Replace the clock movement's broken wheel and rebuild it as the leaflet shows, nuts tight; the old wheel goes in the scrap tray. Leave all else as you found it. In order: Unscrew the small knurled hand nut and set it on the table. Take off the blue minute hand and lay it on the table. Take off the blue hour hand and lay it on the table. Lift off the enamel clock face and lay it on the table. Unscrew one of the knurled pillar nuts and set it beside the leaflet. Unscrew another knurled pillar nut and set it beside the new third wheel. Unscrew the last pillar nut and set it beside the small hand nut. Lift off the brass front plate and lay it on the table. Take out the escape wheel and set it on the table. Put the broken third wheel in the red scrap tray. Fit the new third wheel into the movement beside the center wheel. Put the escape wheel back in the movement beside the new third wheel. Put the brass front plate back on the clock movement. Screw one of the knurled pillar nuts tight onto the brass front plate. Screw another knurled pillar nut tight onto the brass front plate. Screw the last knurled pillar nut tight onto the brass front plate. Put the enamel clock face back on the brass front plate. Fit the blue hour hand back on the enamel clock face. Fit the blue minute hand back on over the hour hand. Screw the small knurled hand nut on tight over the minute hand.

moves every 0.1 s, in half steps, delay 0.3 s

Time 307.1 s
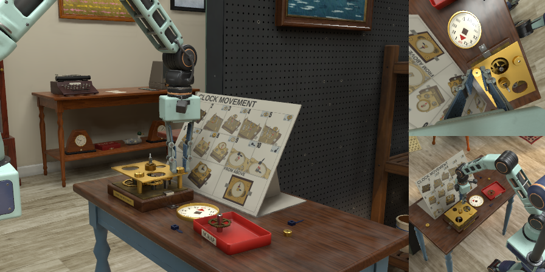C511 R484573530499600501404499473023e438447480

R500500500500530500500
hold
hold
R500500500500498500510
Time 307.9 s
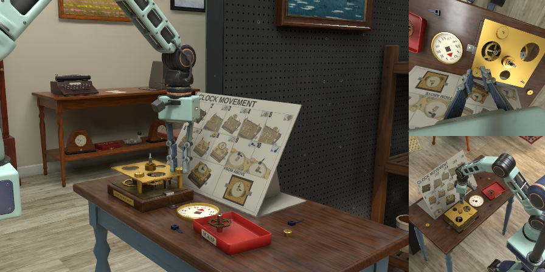C511 R484573530500600501407500536025e433447484

R500502500500462500500
R500500500500416500500
R500500498500392500500
R500500498500390498500
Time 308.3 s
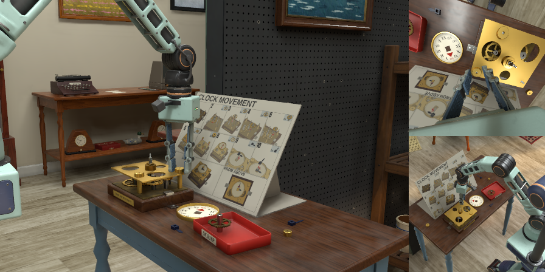C511 R484573530500600501405500532033e433447484

R500500500500390498500
R500500500500388500500
R502500500500386500500
R500500500500390500500
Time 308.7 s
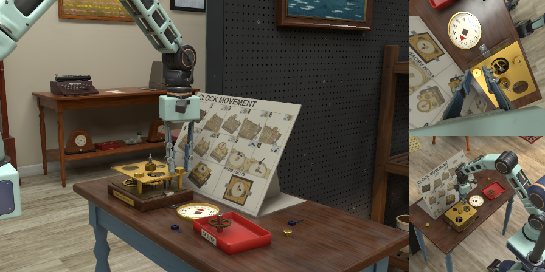C511 R484573530500600500411500455033e438447480

R500500500500388500500e530508475
R500500500500388498500
R502500500500390498500
R498500500500388500500
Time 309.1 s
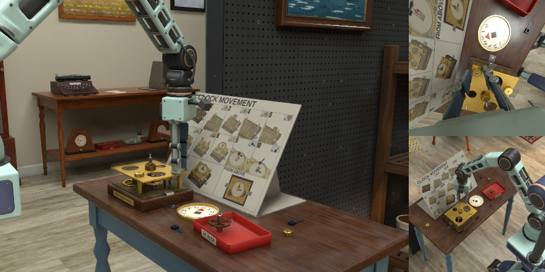C511 R484573530499600500466500406033e444447475

R500500500500388500500e530512473
R500500500500390500500
R502500500500388498500
R500500500500388498500
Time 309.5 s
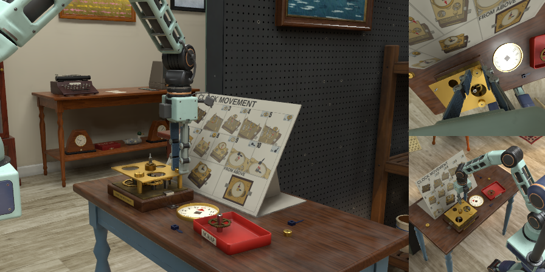C511 R484573530500600499558500419033e449449470

R500500500498390500500
R500500500498390500500e532520474
R500502500500388500500
R500500500500388500500
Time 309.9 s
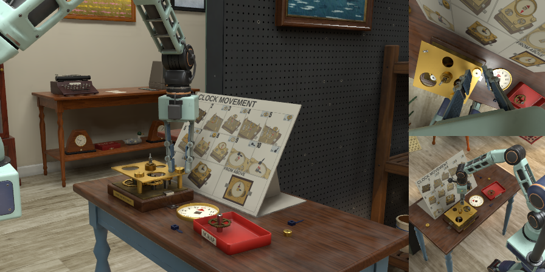C511 R484573529501600499600499491033e455451465

R500500500500390498500
R500500500500390498486
R500500498500428500500
R500502500500472500500
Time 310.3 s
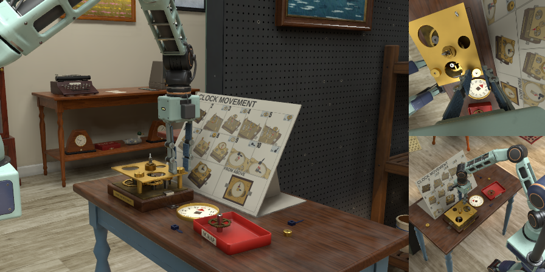C511 R484573530501600499572500569033e461456459

hold
R500502502500504500500
R500502500500540502500e497498505
R500502500500586502500
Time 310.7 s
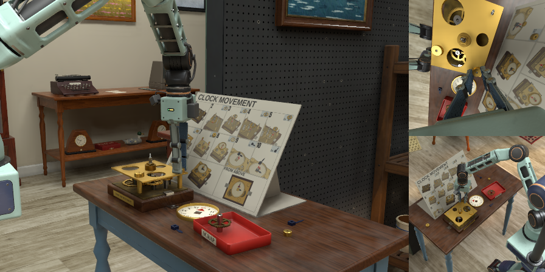C511 R484573529501600500536500593023e465458456

R500502502500610500500
R500502502500614500500
R500502502500614500500
R500502502500614500500e476484524
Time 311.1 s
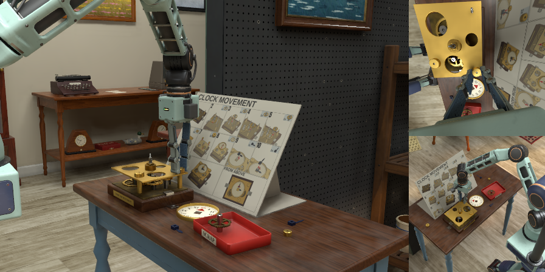C511 R484573529500600500563500577023e463457457

R500502502500616500500
R500502502500614500500
R502502502500612500500
R502502502500616500500
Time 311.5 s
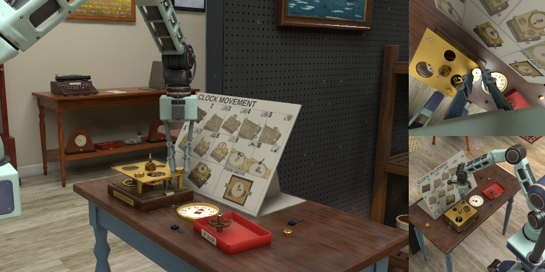C511 R484573529500600499600500501023e457452463

R502502502502616500500
R502502502502610500500e479492518
R502502502500594500500
R502502502500570500500
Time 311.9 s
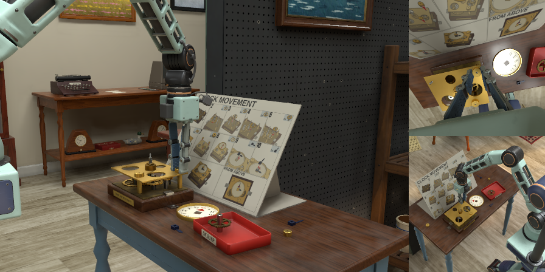C511 R484573529500600499564499424023e451450469

R502502502500558500500
R502502502500554500500
R502502502500554500500
R502502502500554500500
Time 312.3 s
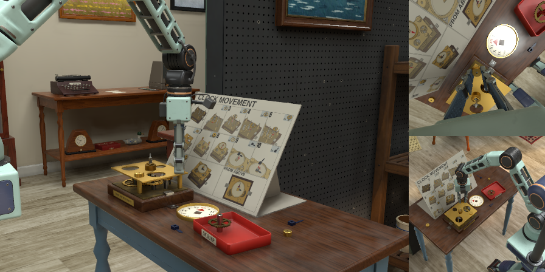C511 R484573530499600499494499400023e446448473

R502502500500554500500
R502502500500552500500
R502502500500542498500
R500500500500480500500
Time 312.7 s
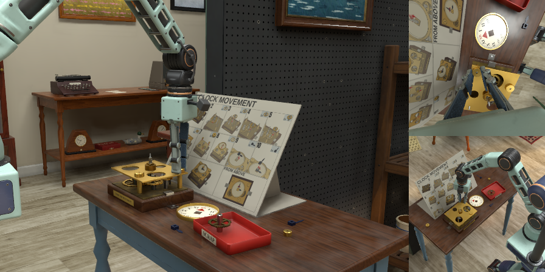C511 R484573530499600500454499411023e444448476

hold
hold
hold
hold
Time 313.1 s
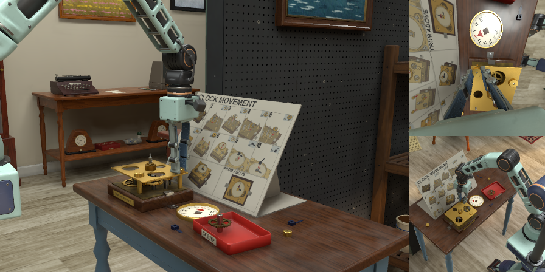C511 R484573530499600500444499417023e442447477

R500500500500538500500
R500500500500576500500
R500500500500590500500
R500500500500586500500
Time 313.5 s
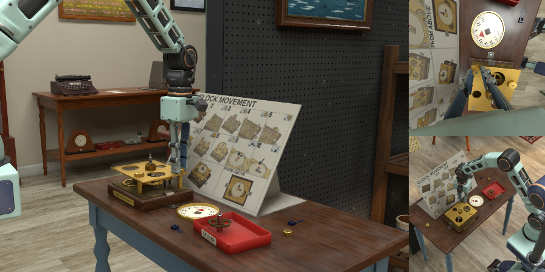C511 R484573530498600500446499416023e443447476

R500500500500554500504
hold
hold
R500500500500500500500
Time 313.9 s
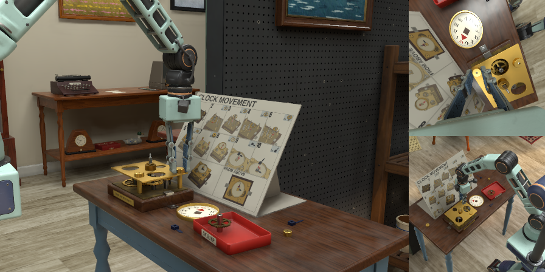C511 R484573530499600501409499459025e438447480

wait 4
R500500500500500500510
R500500500500500500509
hold
hold
hold
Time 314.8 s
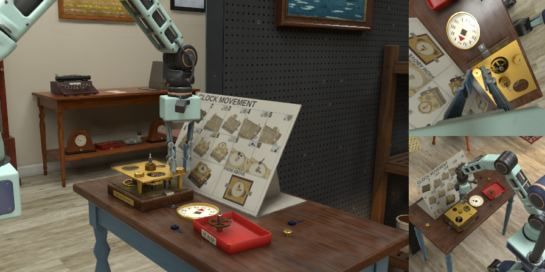C511 R484573530499600501406499467024e438447481

hold
R500492500
R498480502500498500500
R492464515500484500500
R485456535500466500500
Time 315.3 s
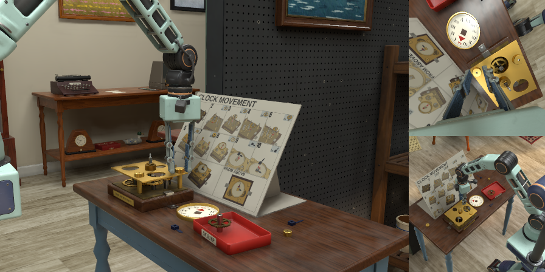C511 R484573530499600501406499467033e438447481

R473474559500440500500
R463498581500416498500e510524525
R458512592500406498500
R459514594500404500500
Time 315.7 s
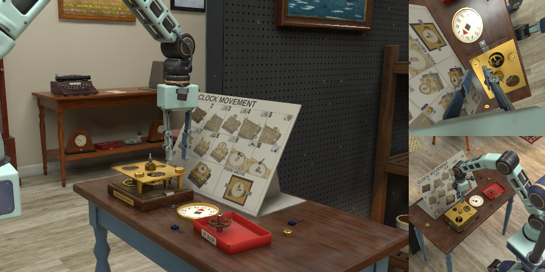C511 R482565535499600501414499449033e436445480

R455516597500402500500
R458518592500404500500
R458518592502402500500
R459518594502402500500
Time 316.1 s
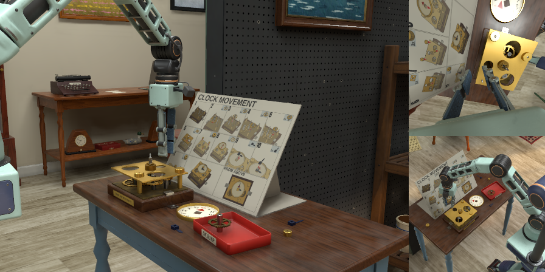C511 R472568555499600499469499405033e438452487

R458516592502406500500
R460520590502408500500
R466538575502422500500
R475554557502440498500
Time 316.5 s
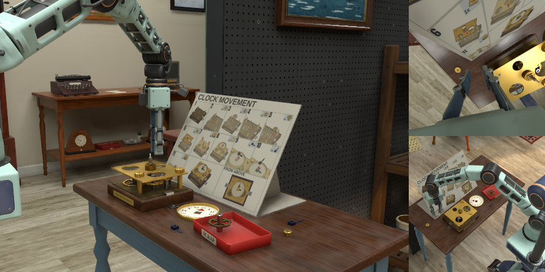C511 R463571576499600498542499409033e439465498

R487556533502466498500
R494550513502486500500
R501538504
R500524502
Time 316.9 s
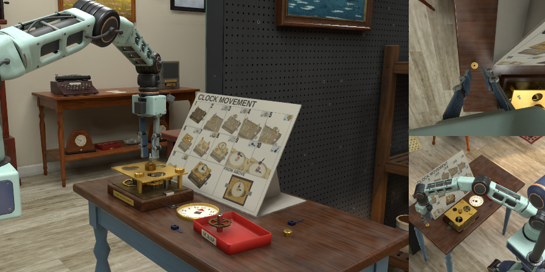C511 R456581591500600498583499444033e436483510

R500510500
hold
hold
hold
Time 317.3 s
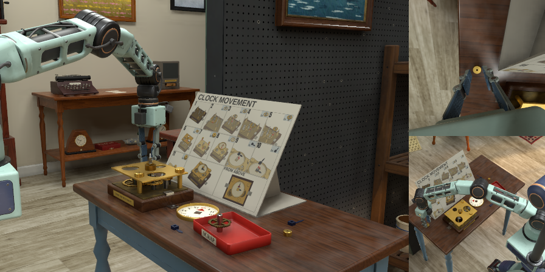C511 R456588592500600498584499446033e436489512

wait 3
R500504500
R500510500
R500518500
R500522500
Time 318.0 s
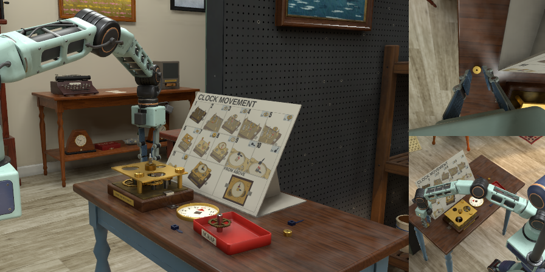C511 R456588591500600499584499446033e436489512

R500518500
R500512500
hold
hold
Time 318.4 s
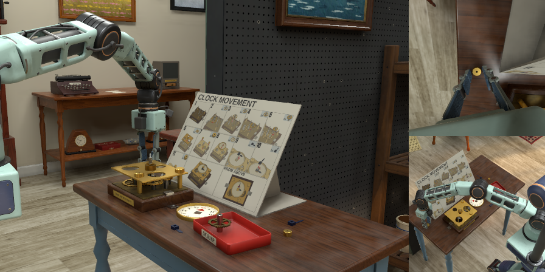C511 R456592591500600498584499446033e436491512

R500500500500500500486
hold
hold
hold
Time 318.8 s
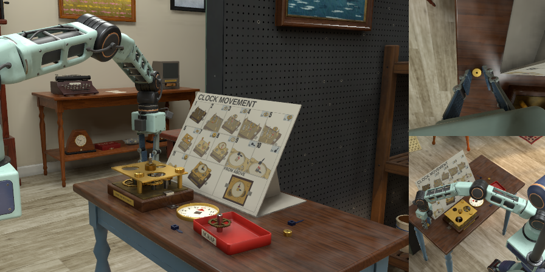C511 R456593591500600499584499446033e436492512

hold
hold
R500490500
R502478498500494500500
R502460488500472500500
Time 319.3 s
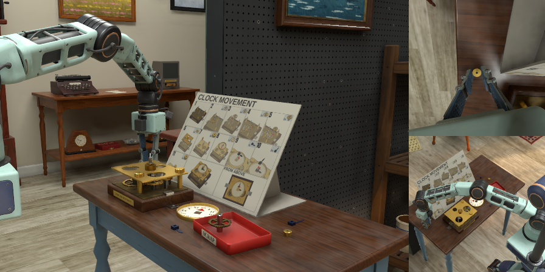C511 R456593591500600499584499446024e436492512

R504450477500450500500e522452472
R507450468500428500500e528448463
R508456460498408500500e532452458
R507464454498400500500
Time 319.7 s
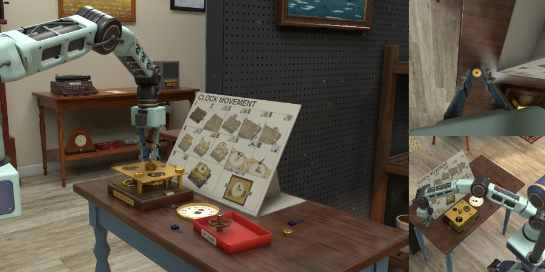C511 R456587590501600499591499459024e437487511

R509468454498398500500
R509468454500396500500
R507468454500396498500
R507468454500396498500
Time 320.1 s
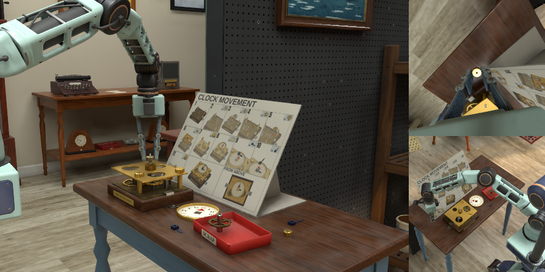C511 R458577580501600499596499527024e444476501

R509468454498394500500
R509468454498394500500e536484447
R509470456498396500500
R509476456498400498500
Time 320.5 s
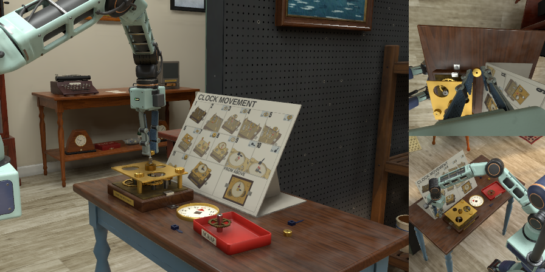C511 R459571572502600501556498583024e450467490

R506484461500408500500
R504500465500422500500
R506516473498440500500
R502524488498466500500
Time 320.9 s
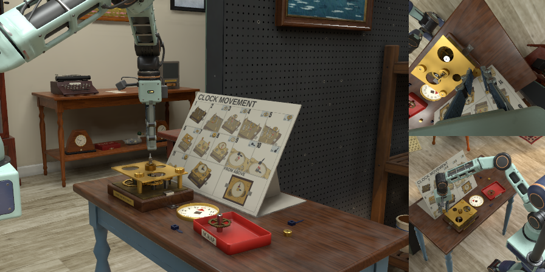C511 R462565561501600501472499596024e457463479

R501520496
R500510498
hold
R500500500
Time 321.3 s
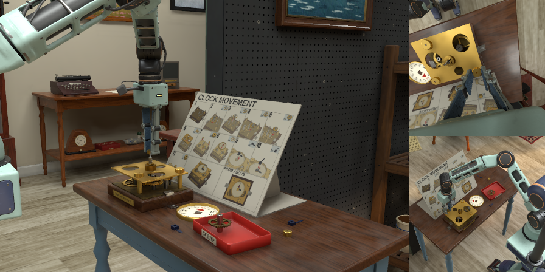C511 R462568556500600501439499579024e461464474

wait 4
R500502500
R500504500
R500506500
R500508500
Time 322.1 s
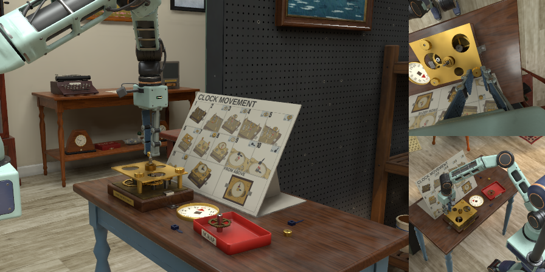C511 R462568556500600501440499580024e461465474

R500508500
R500508500
R500508500
R500508500
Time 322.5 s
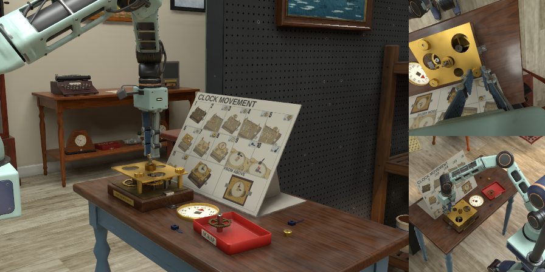C511 R462570556500600501440499580024e462465474

R500512500
R500514500
R500500500
hold
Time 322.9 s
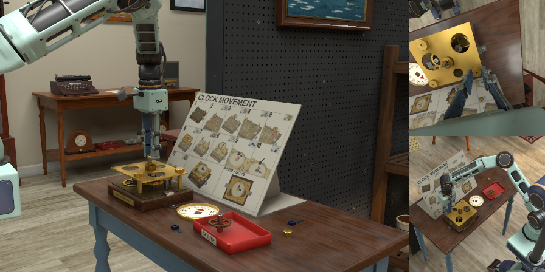C511 R462571556501600501440499580024e462466474

hold
hold
hold
hold
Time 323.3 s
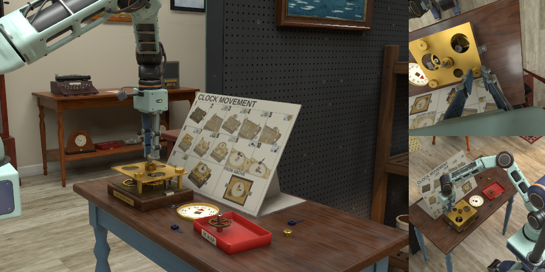C511 R462571556500600501440499580024e462466474

R500500502
R502502502
R502502502
R498502502
R496502503
R494502501
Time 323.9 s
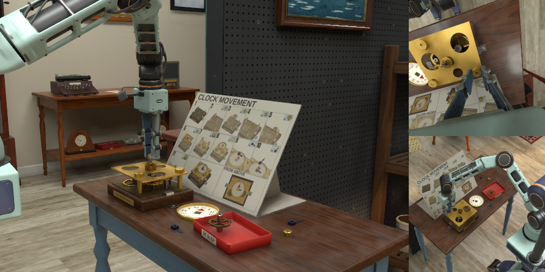C511 R463571556500600501440499580024e462466475

R495502497
R497502494
R501502496
hold
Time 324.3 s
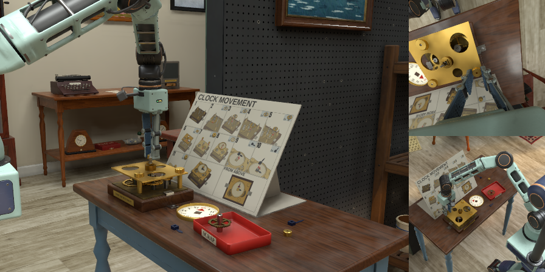C511 R462571556501600501440499580024e462466475

R504500497
R506500499
hold
R504500501
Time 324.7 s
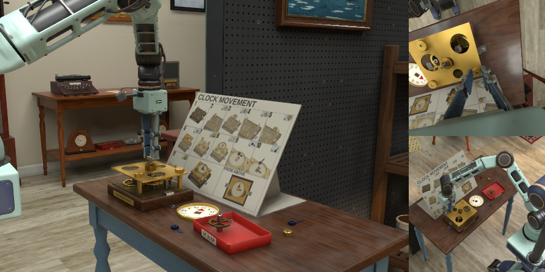C511 R462571556500600502439499580024e462465474

hold
R502500500
R500502500
R500504500
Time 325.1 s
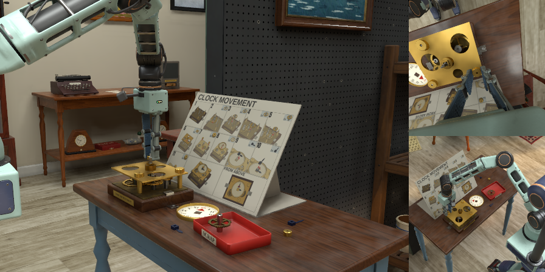C511 R462571556500600501439499580024e462466474

R500506500
R502508500
R502506500
hold
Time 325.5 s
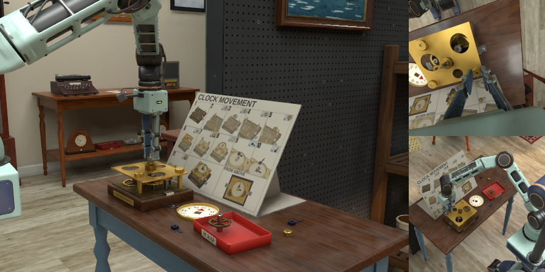C511 R462572556500600501440499580024e462466475

hold
R502504500500546500500
R502504500500592500500
R502504500500608500500
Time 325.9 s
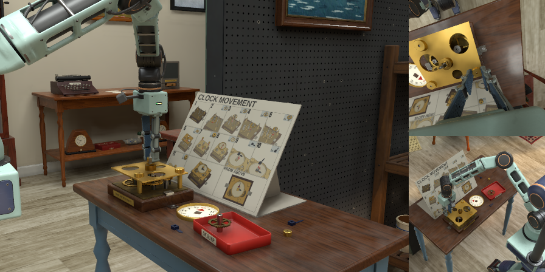C511 R462573556500600501440499580024e462466475

R502504500500612500500
R502504500500612500500e474482516
R502504500500612500500
R502504502500610500500
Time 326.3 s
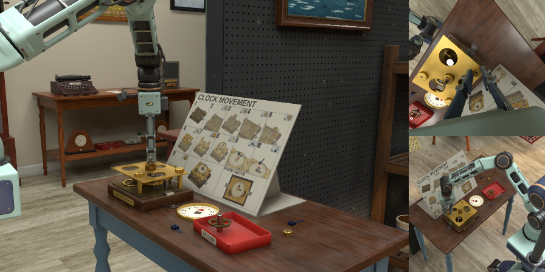C511 R462573556501600501501499600024e458462477

R502504502500610500500
R502504502500612500500
R502504502500614502500
R502504502500612500500
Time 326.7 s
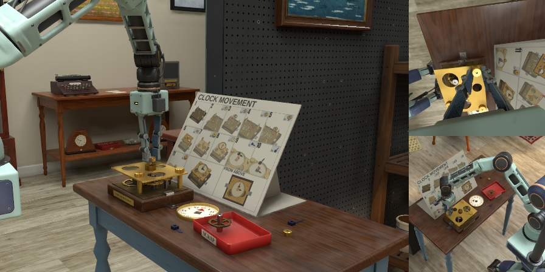C511 R462573556501600500575499566024e451458481

R502504502500612500500
R502504502500612500500e476494514
R502504502500612500500
R502504502500612500500
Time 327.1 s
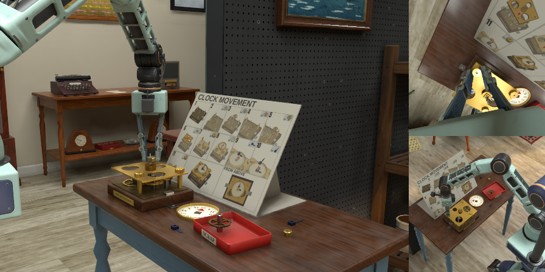C511 R462573556500600499600500498024e445455485

R502504502500610500500
R502504502500610500500
R502504502500614500500
R502504502500610500500
